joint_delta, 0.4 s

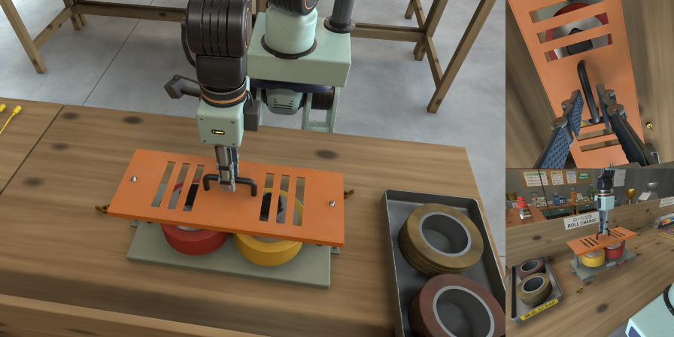R joints 28 26 26 97 -13 59 -88, 522 -66 225, 1 0 -100, -100 0 -1, 24. Torso joints 387. Base. Camera 909 30 729, -63 -9 -77, -15 99 1

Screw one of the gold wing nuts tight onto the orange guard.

R502496502497502507494509 B500500500
